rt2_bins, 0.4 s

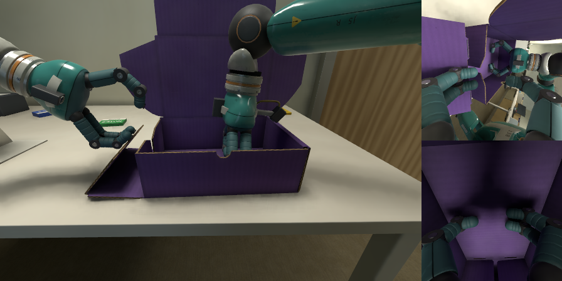R 502 -37 4, -1 11 -99, -100 -5 0, 42, tips 0 -30 129, 12 30 130, -12 29 130. L 491 125 103, 17 -86 -48, 1 -48 87, 43, tips 0 31 129, 12 -30 131, -12 -30 131. Base. Head 0 24. Camera 191 0 198, 91 0 -41, 0 -100 0

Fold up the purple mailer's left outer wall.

0 128 128 128 128 128 128 159 128 128 128 128 128 128 128 128 128 127 151 156 132 126 131 66 128 144 140 128 111 139 128 105 142 128 128 128 128 128
